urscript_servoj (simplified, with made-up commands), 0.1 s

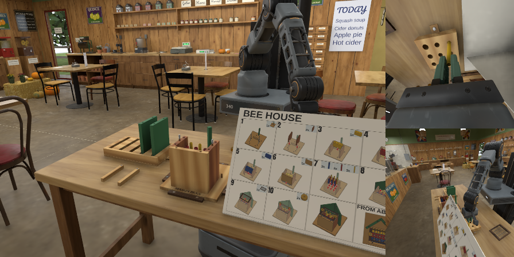R joints -44 46 95 0 39 -59, 412 342 126, 0 0 -100, 97 23 0, 9. Torso joints 578. Base. Camera 1210 562 468, -74 -59 -33, -62 78 -3
servoj([-0.7698, 0.8053, 1.6566, 0.0002, 0.6761, -1.0318])
rq_move(230)
set_torso([0.578])
set_base([0.000, 0.000, 0.0000])

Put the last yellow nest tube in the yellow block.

servoj([-0.7701, 0.7892, 1.6604, 0.0002, 0.6880, -1.0316])
rq_move(233)
set_base([0.000, 0.000, 0.0003])
